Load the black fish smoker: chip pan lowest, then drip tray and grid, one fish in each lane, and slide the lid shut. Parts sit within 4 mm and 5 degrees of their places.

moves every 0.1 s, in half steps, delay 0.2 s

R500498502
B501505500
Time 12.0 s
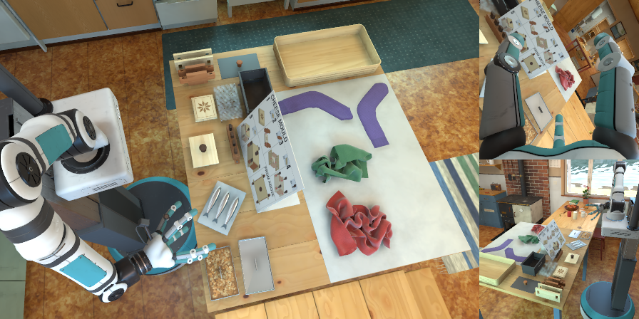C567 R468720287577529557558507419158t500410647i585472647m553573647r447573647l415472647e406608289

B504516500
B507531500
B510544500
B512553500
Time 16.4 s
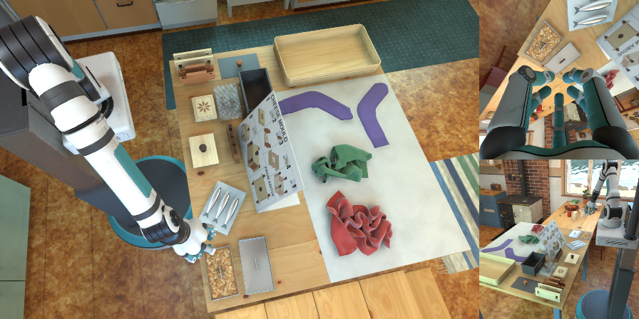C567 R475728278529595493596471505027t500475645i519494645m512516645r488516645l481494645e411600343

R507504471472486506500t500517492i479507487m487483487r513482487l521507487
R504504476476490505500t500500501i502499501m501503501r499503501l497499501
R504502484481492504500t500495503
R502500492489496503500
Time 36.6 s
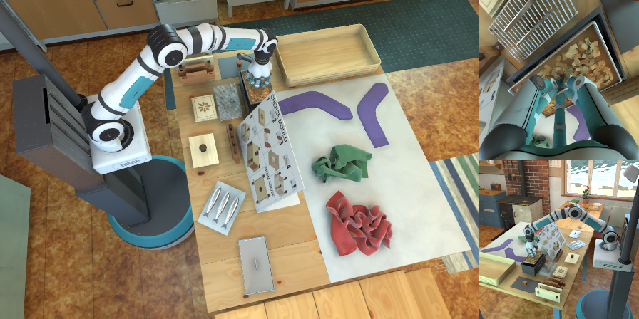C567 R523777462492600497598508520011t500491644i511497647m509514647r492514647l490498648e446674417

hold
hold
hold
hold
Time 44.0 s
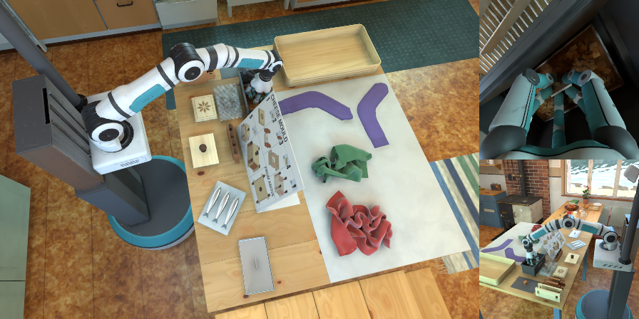C567 R523803462478598496596522515022t500480646i520495647m511515646r488515647l480495647e457696420

R499498496m499499501r501499500l501499500
R499500496l501499500
R499500496
Rt500501500i499500500r500499500l501500500
hold
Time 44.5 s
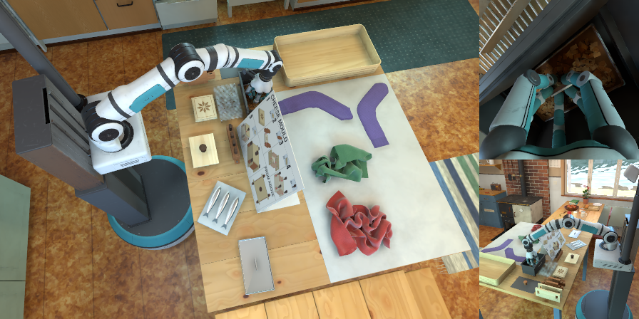C567 R523804462478598496596522515021t500481646i518495647m511515647r489515647l482495647e457696420

hold
R499472498m500500499
R499444498500500498500
R499414498503500497500
R497398497503500497500
R490388491501500494500
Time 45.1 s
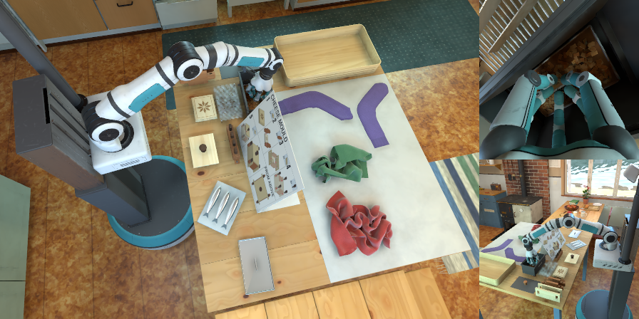C567 R523798461479598496597522515020t500482646i517494647m510514646r489514647l482495647e456692420

R478396482498498491500t500498500i502499500m501502500r499502500l499499500
R455424465494498484500t500495500i505498500m503505500r497505500l495498500
R434456449490498481500t500494500i506498500m504505500
R423478436487500478500t500496500
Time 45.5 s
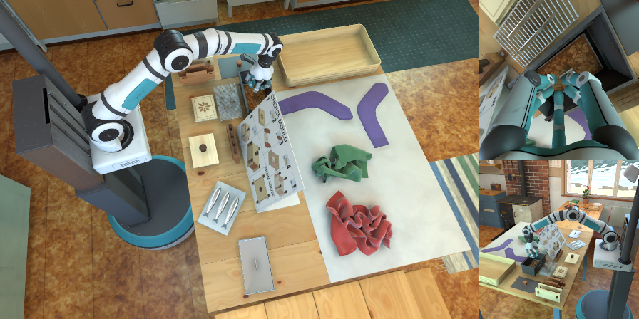C567 R521777460484599497597517515020t500482646i517494647m511515646r489514647l482495647e448676416

R419492425485500476500
R429498411487498478500i501500500
R441498402488498483500
R460498394489500485500
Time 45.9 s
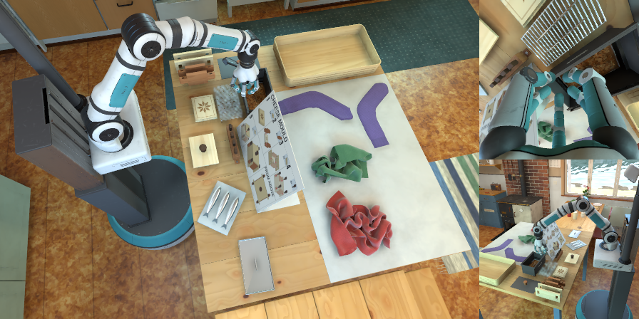C567 R507771447500599489599502515031t500476646i523492647m514519646r486519647l478493647e431656409

R473498389491500487500
R484498385492500490500
R491498383494500492500
R499498385496500493500
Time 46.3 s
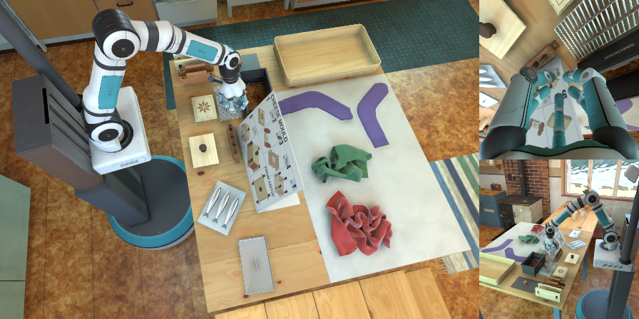C567 R498771425512598482598491516032t500476646i523493647m514519646r486519647l477493647e419646399

R505498384497500495500
R507498384497500495500
R507498384497500495500
R509498385495500495500
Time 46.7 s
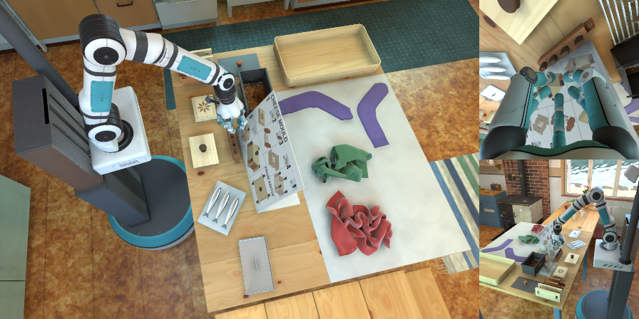C567 R498771400517596479598486517032t500476646i523493647m514519646r486519647l477493647e415643391

R509498385495500495500
R509498385497500495500
R509498385497500495500
R509498385497500495500
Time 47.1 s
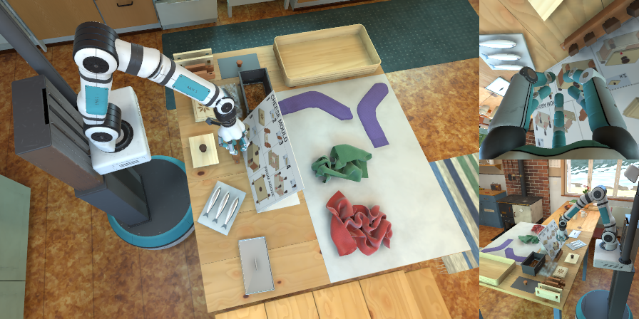C567 R500771376521595477597483518032t500476646i523493647m514519646r486519647l477493647e413642383

R509498385497500495500
R509498385495500495500
R509498387495500495500
R511498387497500495500
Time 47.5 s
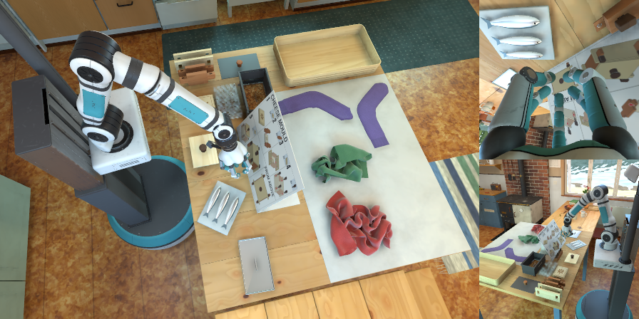C567 R503771352524594476596480518032t500476646i523493647m514519646r486519647l477493647e414642376

R511498385498500493500
R509498385496500493500
R507498386
R509498387497500495500
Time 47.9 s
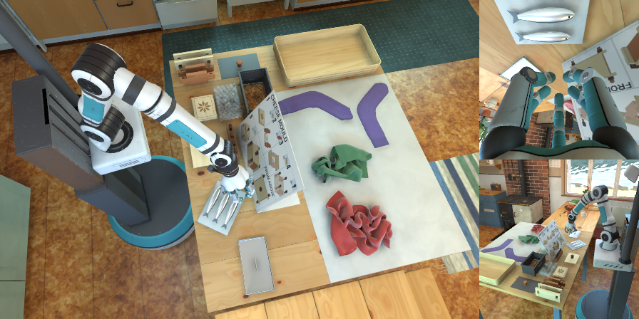C567 R505771327528593475595477519032t500476646i523493647m514519646r486519647l477493647e417644369

R511498387497500495500
R509500387495500495500
R509502387495500495500
R507516395497500495500
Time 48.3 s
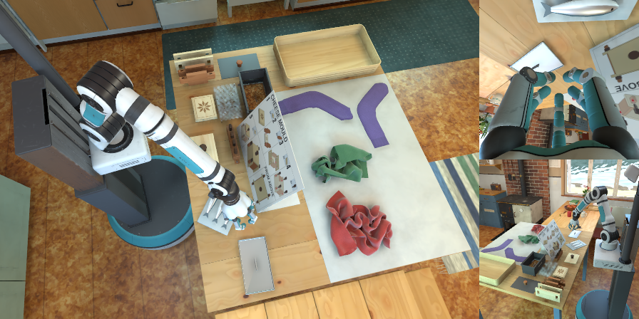C567 R508771303531591473595474519032t500476646i523493647m514519646r486519647l477493647e421648359

R506534407497500495500
R503548435
R502550467499500498500
R500534492
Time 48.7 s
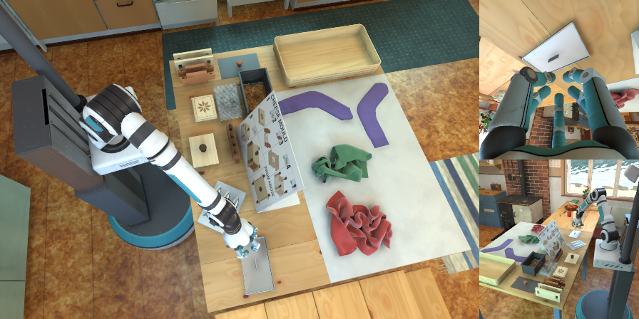C567 R510775280534590472594471520032t500476646i523493647m514519646r486519647l477493647e426655347

R500514500
hold
hold
R498496501
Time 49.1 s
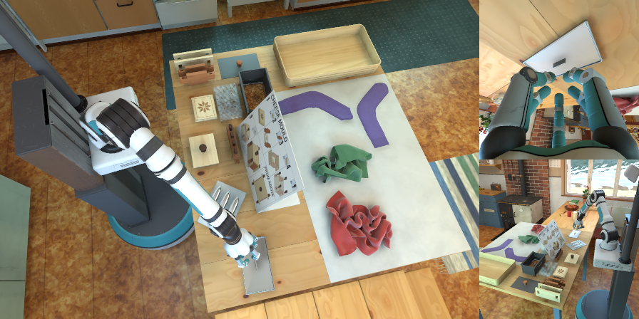C567 R510782276534589471593471520032t500476646i523493647m514519646r486519647l477493647e429660343

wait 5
R497498503
R497498505
hold
hold
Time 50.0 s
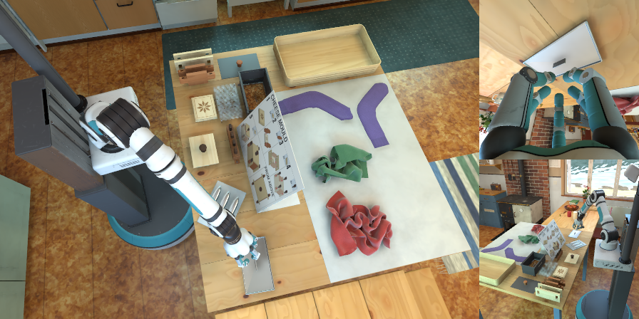C567 R510782276534589471593470520032t500476646i523493647m514519646r486519647l477493647e429659343

R503502497503500505500
R508510492509500513500
R513516487514502520500
R516522483517502525500
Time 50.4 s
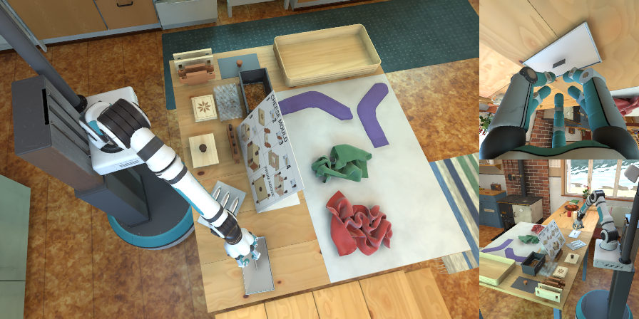C567 R511783276532591473594473520032t500476646i523493647m514519646r486519647l477493647e430660343

R519524480518502529500
R519526480518502529500
R519528482518502529500
R517530481518502527500
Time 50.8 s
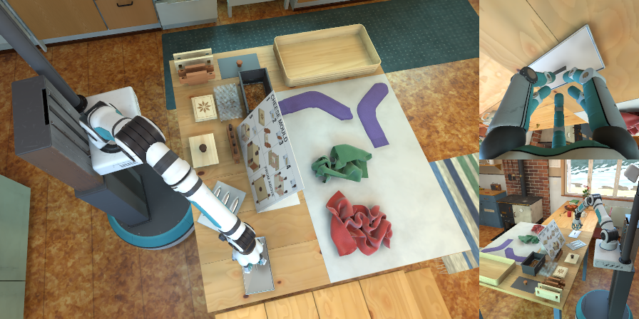C567 R514788272514598484598489516032t500476646i523493647m514519646r486519647l477493647e437670337

R514536485515500522500
R511540488512500517500
R506544493507500512500
R500546498
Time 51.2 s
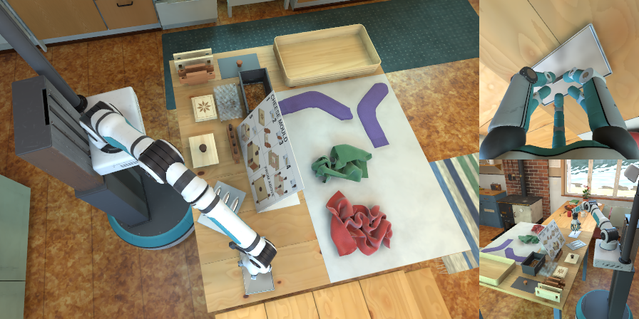C567 R517796269495600496599505515032t500476646i523493647m514519646r486519647l477493647e447690330

R498538501
R498524501
R498510500
hold
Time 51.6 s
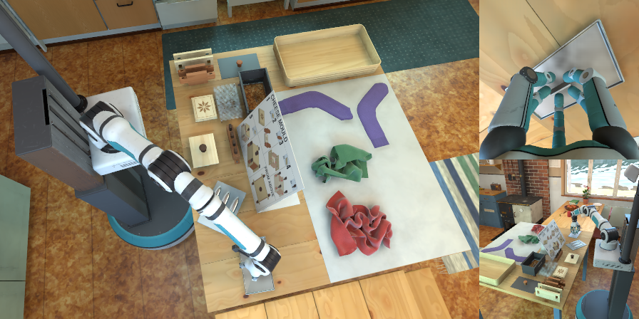C567 R518805268491600499598509515032t500476646i523493647m514519646r486519647l477493647e450702327

hold
Rt500501500i498501500m499499500r501498500l502501500
Rt500505500i495502500m497497500r503496500l505502500
Rl505501500
Rt500505500i494502499m497497500r503496499l506501499
Rt500505500i494502499m498496500r504495499l506502499
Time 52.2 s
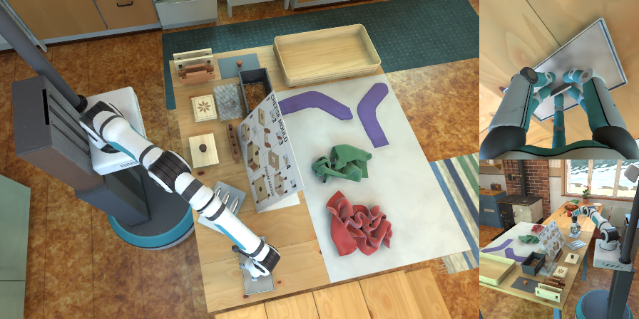C567 R518806268491600499598509515029t500478646i522493647m514519646r487518647l479494647e450703327

Rt500505500i495501500m498496500r503496500l505502500
Rt500505500i496501500m498496500r500500499l504502500
Rt500505500i496501500m497496500r499501500l505502500
Rt500505500i495502500m499500500l506502500
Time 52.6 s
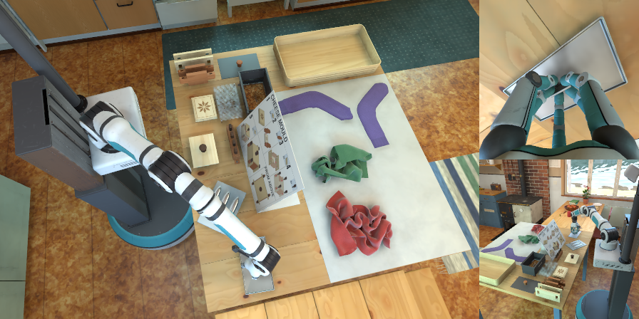C567 R518806268491600499598509515018t500484647i515495646m511515647r490514647l485495647e450703327

Rt500505500i495502500m500500499
R498498501t500505500i494502500m501500499l507502500
Rt500506500i493502501l508503501
Rt500505499i491502501m500499500r501499500l508502500
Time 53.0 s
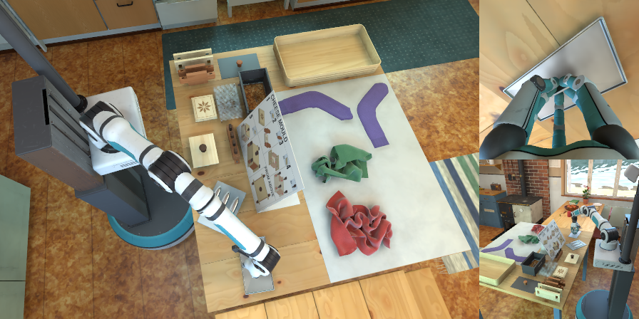C567 R518806268491600499598509515015t500489647i512496648m510514647r489515647l489496648e450703327

Rt500505496i492502494m497495497r503495497l508502493
Ri493502493
Rt500508496i492502493m495493497r504493497l511503495
Ri492502495r504494498
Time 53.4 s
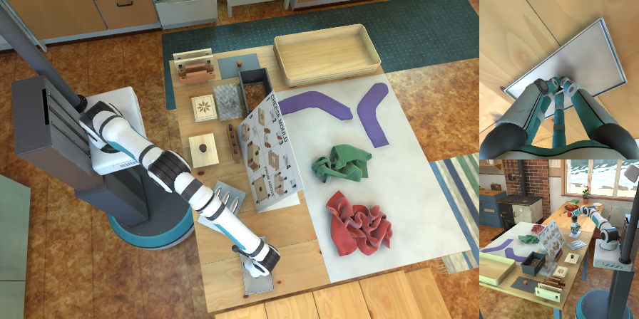C567 R518806268491600498598509515015t500490649i509498651m510515647r490515647l491498651e450703327

Rt500507497m497494498l510503497
Rl509503496
R498496501t500506496
R498482501i492502496l508503496
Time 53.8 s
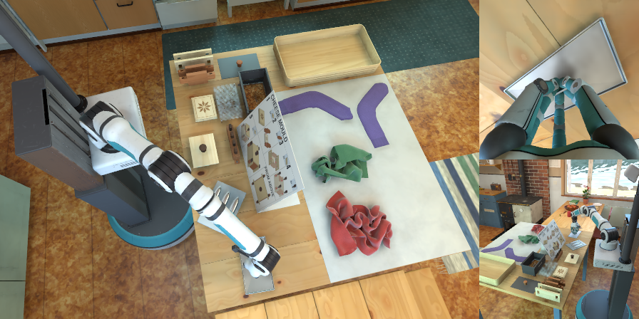C567 R518806268491600498598509515012t500491648i510498648m508514647r491514647l492498650e450703327

R498464501t500505497
R498438501i493503496l508504496
R498418501t500505497
R497400503
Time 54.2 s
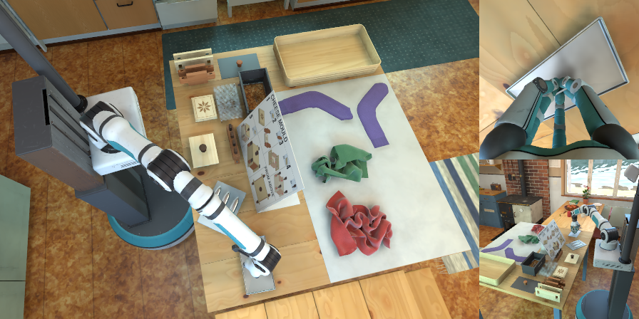C567 R518801268491600499598509515012t500491648i510498648m509514647r491514647l492499651e450700328

R495392511
R492400535
R487418563t500505497
R480450590i494503496l507504496
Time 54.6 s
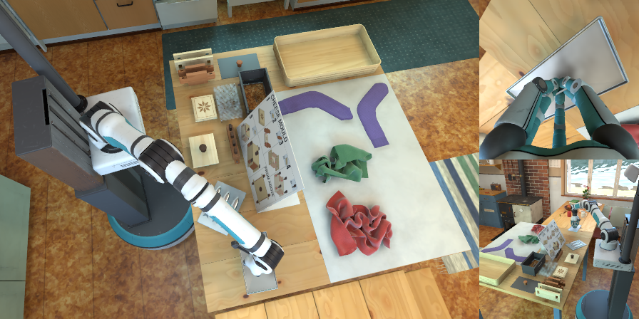C567 R518781270492600498598508515012t500491647i510498648m509514647r491515647l492499651e447689330

R477478604
R475494611
R475496611t500504497
R476496609
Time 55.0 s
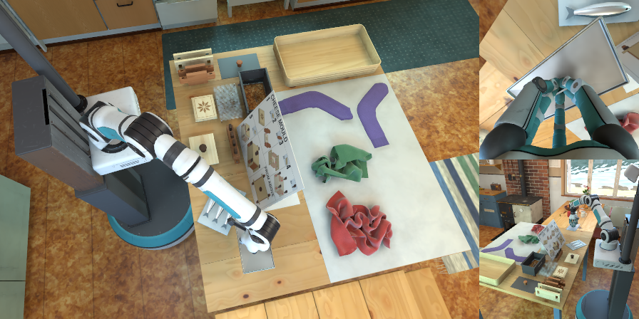C567 R514773289492600498598509515012t500491647i510498648m509514647r491515647l492499650e442672341

R476496609l507505496
R475496611i494504496
R475496611
R478496610500498500500l506505496
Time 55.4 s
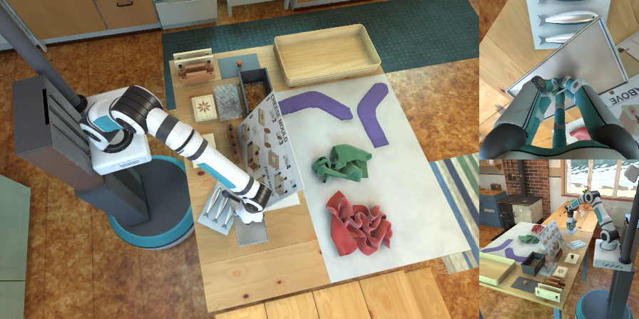C567 R509773312492600498598509515013t500490647i510498648m509514647r491515647l492499650e436660352

R478498610i495504496
R475498611
R476496609t500504497l506505497
R476496609
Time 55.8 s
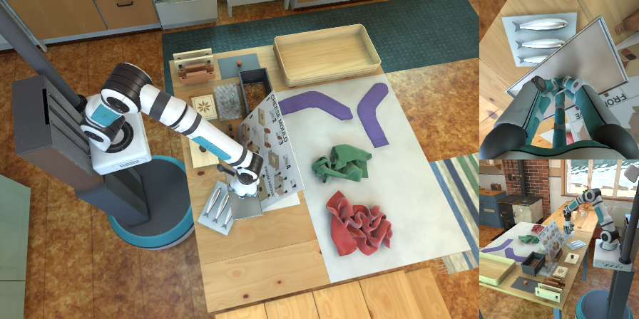C567 R504773336492600497598509516013t500490646i510498648m509514647r491515647l492499650e431653363

R476498609i495504497
R476498609
R478498608
R478498608502498499500t500503498
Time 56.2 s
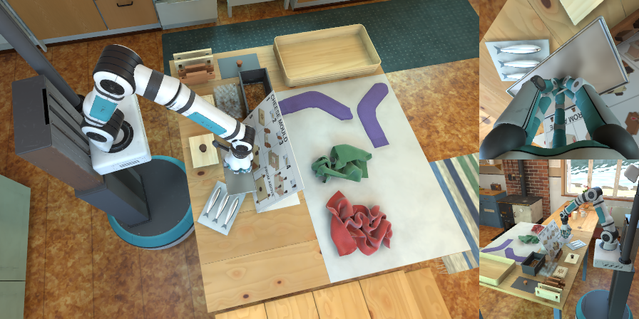C567 R499773360492600497598509516013t500490646i510498647m509514647r492515647l492499650e426648373

R476496607
R476496609
R476498609
R478498608
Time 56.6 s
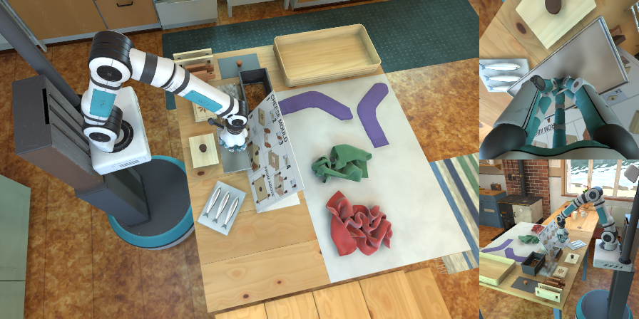C567 R495773383492600497598508517013t500490646i510498648m509514647r492515647l492499650e422645381

R478498608l505506497
R476498607
R476498607
R478498608502498500500
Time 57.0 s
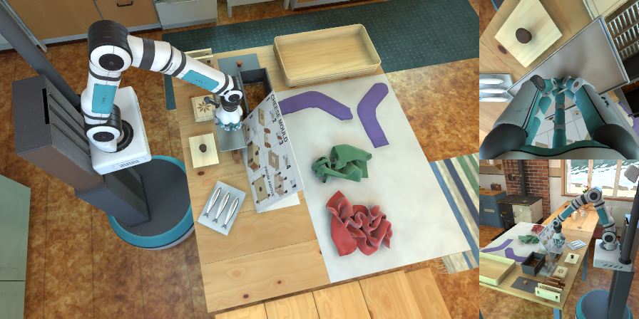C567 R490773407492600497598508517013t500490646i510498648m509514647r492515647l492499651e419645389

R480498608
R484498607
R491496607
R505496608
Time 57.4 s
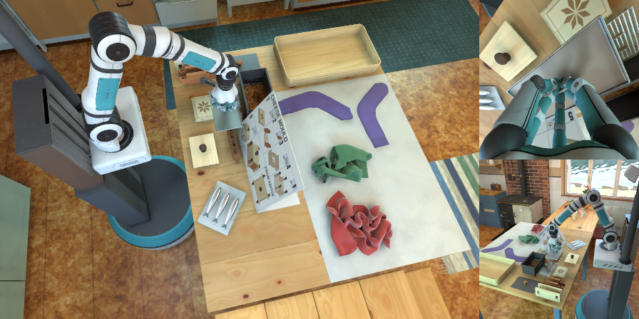C567 R485773430492600497598508518013t500490646i510498648m509514647r492515647l492499651e419646397

R522498604
R546498589
R571498571
R593496543502498500500
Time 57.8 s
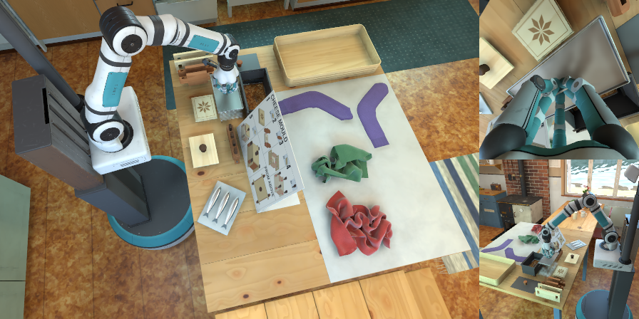C567 R488773453492600497598508518013t500490646i510498648m509514647r492515647l492499651e423650407

R604498519
R606502505
R598508503
R572518501
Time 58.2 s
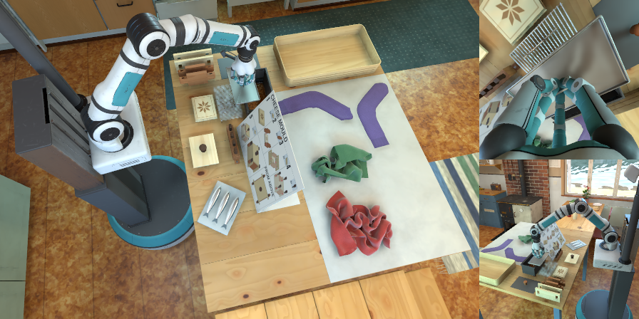C567 R508773462491600497598509519013t500490646i510498648m509514647r492515647l492499651e435662414

R544526498i496504497
R519518498
hold
R500496498
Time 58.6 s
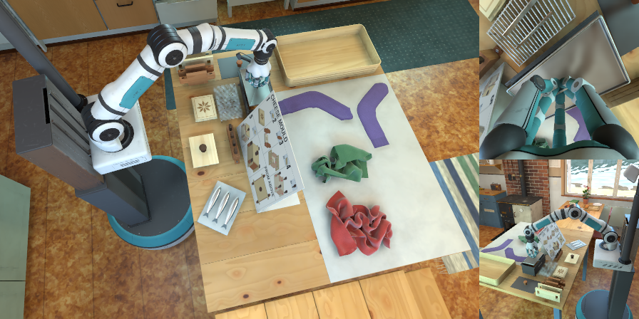C567 R522778463491600498598509519013t500490646i510498647m509514647r492515647l492499651e446674417

R499496498500500498500
hold
Ri496505497
hold
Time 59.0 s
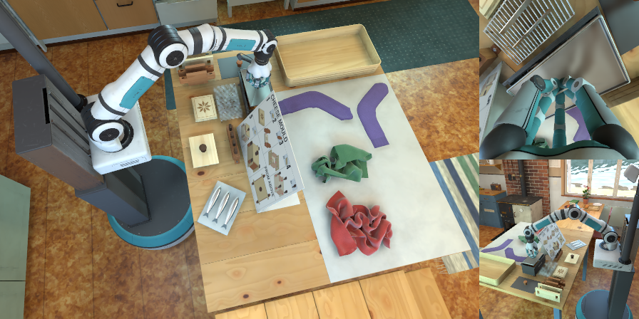C567 R522778463492600498598508519013t500490646i510498647m509514647r492515647l492499651e446675417

hold
Rt500503498
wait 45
Rt500502498
hold
hold
Rt500503498
hold
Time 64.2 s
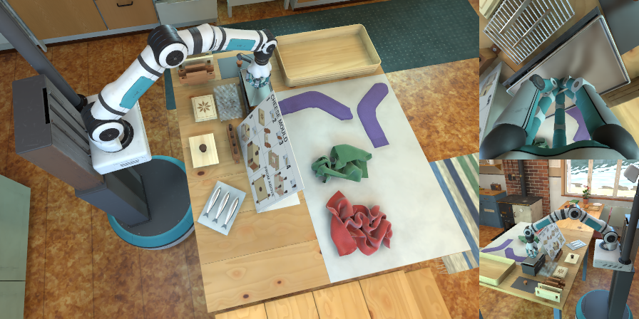C567 R522778463492600498598508519013t500490645i510498647m509514647r492515647l492499650e446675417

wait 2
Ri495504497
hold
R501498496503500505500
R501500494504502507500
R501502494504502509500
R499500494502502509500
R501500496504502509500
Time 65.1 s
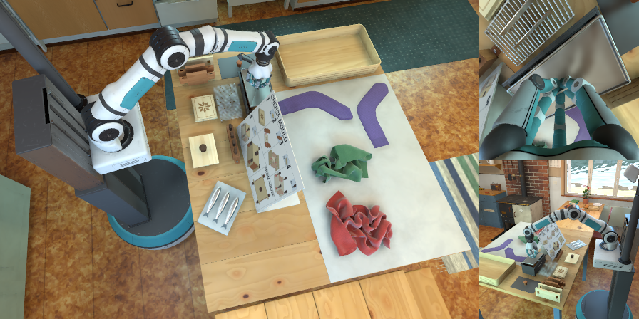C567 R523779462489599500598511518013t500490645i510498647m509514647r492515647l492499650e447676417

R501500496504502507500
R499502494502500507500
R501504494503500505500
R501508496
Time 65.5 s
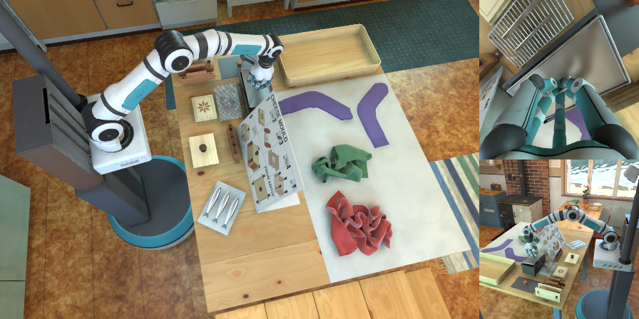C567 R523780462482598502597517517013t500490645i510498647m509514647r492515647l492499650e450679416

R501510496
R501510496
R501510496
R499510496
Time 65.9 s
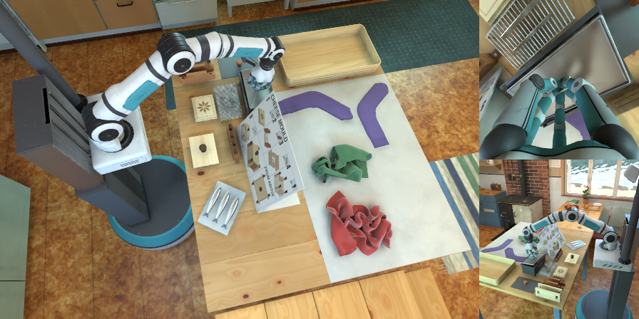C567 R523782462481598503597519517013t500490645i510498647m509514647r492515647l492499650e451681416

R497512495499500498500
R497518497497500495500m497493497
R496524499494500492500
R494532501493500488500
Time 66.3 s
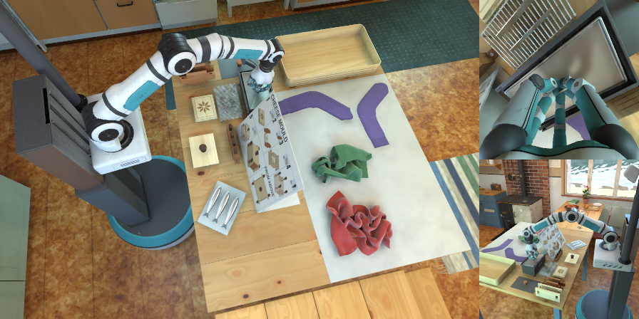C567 R523785461482598502597518517013t500490645i510498647m509515647r492515647l493499650e452682416

R494536501493500488500
R496534499
R499530498
R500522498
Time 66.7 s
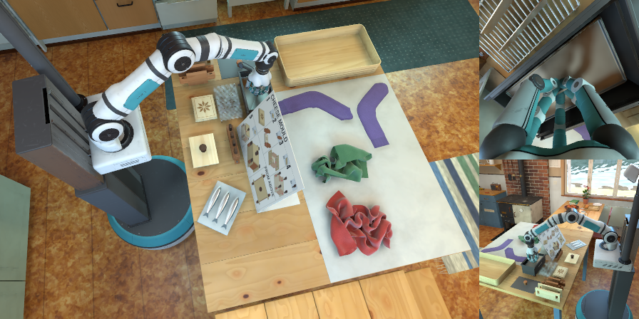C567 R523793462489599497598512517013t500490645i509498647m508515647r492515647l493499650e451682419

R500512498500500502500t500502499i496503497l503505497
R500502498499500506500t500496500i502502499m499496498r500496498l497503499
R500498498500500508500t500490500i509500500m501499499r498499499l487500500
R500498498500500508500t500488500i511499500m502500499r497500499l483499500
